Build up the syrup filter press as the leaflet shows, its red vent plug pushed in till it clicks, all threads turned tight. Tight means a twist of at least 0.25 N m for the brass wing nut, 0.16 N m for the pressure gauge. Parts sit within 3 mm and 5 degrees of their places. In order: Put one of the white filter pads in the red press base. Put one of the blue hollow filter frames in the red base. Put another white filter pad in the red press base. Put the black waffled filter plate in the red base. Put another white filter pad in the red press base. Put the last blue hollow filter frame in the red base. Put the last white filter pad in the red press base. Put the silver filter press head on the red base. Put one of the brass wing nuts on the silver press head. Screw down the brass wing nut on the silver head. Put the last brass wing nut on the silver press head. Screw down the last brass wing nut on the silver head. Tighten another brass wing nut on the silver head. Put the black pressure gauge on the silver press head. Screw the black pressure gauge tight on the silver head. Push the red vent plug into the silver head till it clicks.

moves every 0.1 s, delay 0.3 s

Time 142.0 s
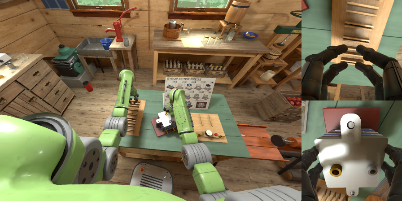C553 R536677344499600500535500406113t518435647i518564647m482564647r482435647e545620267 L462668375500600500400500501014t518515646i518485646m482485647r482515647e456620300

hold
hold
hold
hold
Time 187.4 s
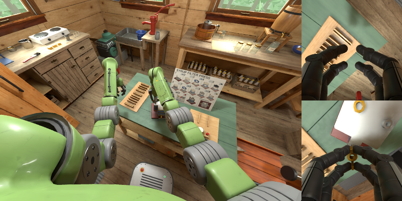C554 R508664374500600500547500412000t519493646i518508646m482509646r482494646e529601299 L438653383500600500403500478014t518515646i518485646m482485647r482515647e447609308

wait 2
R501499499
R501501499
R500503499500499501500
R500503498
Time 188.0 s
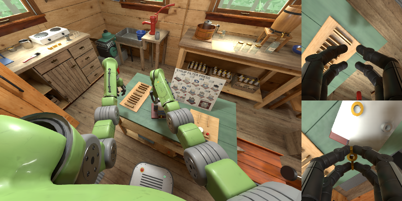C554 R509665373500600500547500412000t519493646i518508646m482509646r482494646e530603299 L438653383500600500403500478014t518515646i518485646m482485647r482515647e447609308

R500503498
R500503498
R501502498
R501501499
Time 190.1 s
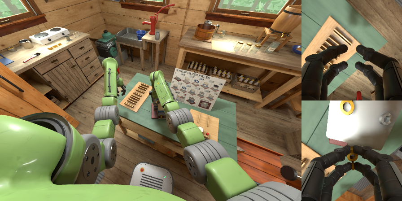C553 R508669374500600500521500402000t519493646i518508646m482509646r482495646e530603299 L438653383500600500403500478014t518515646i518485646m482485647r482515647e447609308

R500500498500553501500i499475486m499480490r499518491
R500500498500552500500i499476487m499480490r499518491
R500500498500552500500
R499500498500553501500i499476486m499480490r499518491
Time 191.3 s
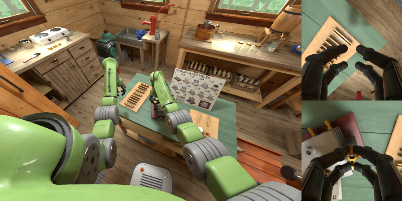C553 R509669374500600500409500542000t519493646i518507645m482509645r482494646e529606299 L438653383500600500403500478014t518515646i518485646m482485647r482515647e447609309

hold
R500499499
R500499499500500500500
Ri499476487m499481491r499519490
Ri499476487m499481491r499519490
Rt500510495i499485493m499489495r499512495
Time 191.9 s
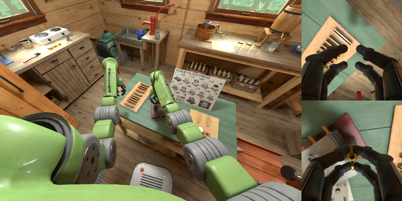C553 R509669374500600500415500552000t519493646i518507645m482509645r482494646e530607299 L438653383500600500403500478014t518515646i518485646m482485647r482515647e447609308

R499499499t500502499i500497499m500498499r500502499
Rt500499500i500501500m500501500r500499500
Rt500499500i500502500m500502500r500499500
R499500499t500499500i500502500m500502500r500499500
Rt500499500i500503500m500503500r500499500
Rt500493499i500508500m500508500r500492499
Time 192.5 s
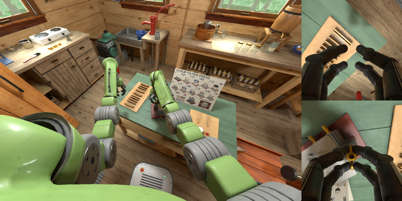C553 R509669374500600500415500552002t519490647i518508646m482510646r482491647e530606299 L438653383500600500403500478014t518515646i518485646m482485647r482515647e447609308

Rt500486499i500514501m500514501r500485499
Rt500481499i500515501m500516501r500481499
Rt500489500m500510500r500488500
Ri500506500m500505500
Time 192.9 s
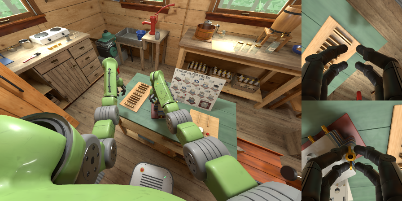C553 R508669374500600500415500552012t519485646i518513646m482515646r482487646e530606299 L438653383500600500403500478014t518515646i518485646m482485647r482515647e447609308

Rt500501501i500503500r500499501
hold
hold
R500498498503500499500
R499497498510501497500
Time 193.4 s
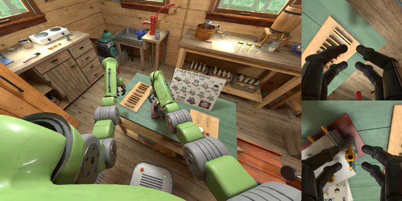C554 R508669374500600500415500552039t519472647i518527647m482527646r482472646e530606299 L438653383500600500403500478014t518515646i518485646m482485647r482515647e447609308

R499496497515501496500
R499495497517501495500
R498495497518501495500
R497496497517501495500
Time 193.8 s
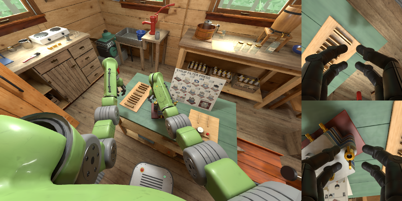C554 R508669374503600509415497553039t519472647i518527647m482527646r482472647e529611295 L438653383500600500403500478014t518515646i518485646m482485647r482515647e447609308

R498496498517502495500
R498497498517502495500
R495497498515501495500
R488498499
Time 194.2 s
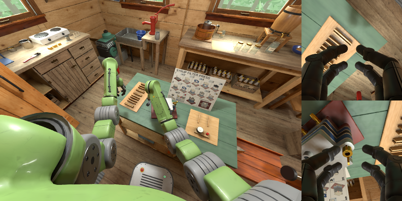C553 R507667374510593534415490552039t519472647i518527647m482527646r482472647e529623284 L438653383500600500403500478014t518515646i518485646m482485647r482515647e447609308

R483499502
R483499507501500500500
R487499513t500503499
R493499518t500504499
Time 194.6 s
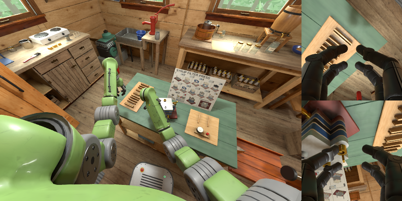C553 R503666375516586549415486552041t519470647i518527647m482527646r482472647e527628276 L438653383500600500403500478014t518515646i518485646m482485647r482515647e447609309

R501499519t500505499
R509499517t499505499
R516499512
R520499506
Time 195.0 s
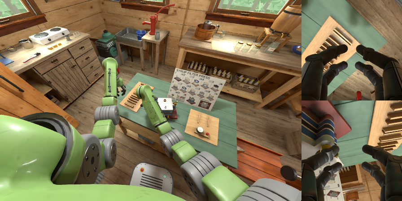C553 R499666382516586549416486552040t519471647i518527647m482527646r482472647e524623281 L439653383500600500403500478014t518515646i518485646m482485647r482515647e447609309

R521499499t500499500
R520499491t500497501
R516500484t500495501
R510501480t500494501
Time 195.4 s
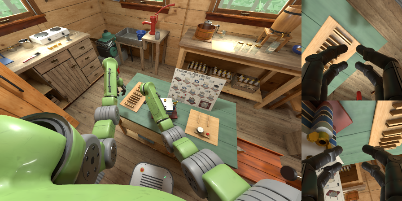C554 R505666386516586549416486552034t518477646i518527647m482527646r482472647e526621284 L439653383500600500403500478014t518515646i518485646m482485647r482515647e448609308

R503502478t500493502
R495503479t500492502
R488502482
R482500488
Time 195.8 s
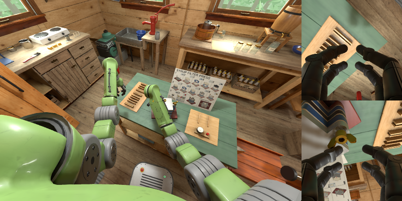C554 R510665380515585550416485551035t518476646i518527647m482527646r482472647e529626279 L439653383500600500403500478014t518515646i518485646m482485647r482515647e447609308

R480499496
R480499504t501502499
R484499511t501504499
R491499516t501506499
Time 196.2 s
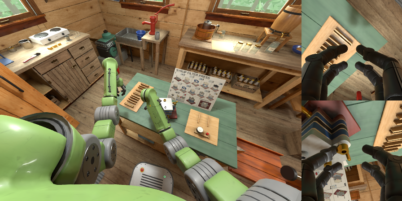C553 R504666375515586549415486551044t518467648i518527647m482527646r482472647e528629275 L438653383500600500403500478014t518515646i518485646m482485647r482515647e447609308

R498498519t500507499
R506499518t500507499
R513499515t499506499
R519499509
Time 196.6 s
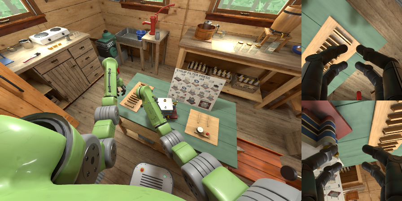C553 R499666380516586549416486552043t519468647i518527647m482527646r482472647e524624280 L439653383500600500403500478014t518515646i518485646m482485647r482515647e447609309

R521499502t499501500
R521499494t499499500
R518500488t500496501
R513501482t500495501
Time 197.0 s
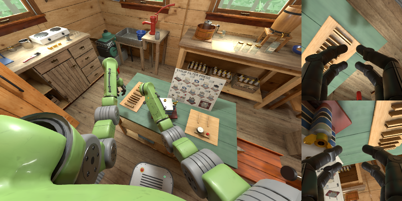C554 R504666386516586549416486552034t519477646i518527647m482527646r482472647e525621284 L439653383500600500403500478014t518515646i518485646m482485647r482515647e448609308

R507502479t500493501
R499502478t500492502
R491502480t500492502
R484501485
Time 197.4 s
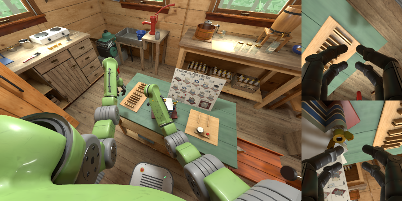C554 R510666381515585550416485551033t518478645i518527647m482527646r482472647e529626280 L439653383500600500403500478014t518515646i518485646m482485647r482515647e447609308

R480500492
R480499500t501501499
R482499508t501503499
R487499514t501505499
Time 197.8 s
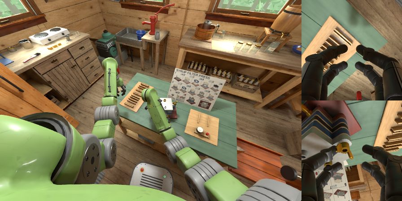C553 R505667375515585550415486551043t518468648i518527647m482527646r482472647e528629275 L438653383500600500403500478014t518515646i518485646m482485647r482515647e447609308

R494499517t500507499
R503498519t500507499
R510499517t500507499
R516499512
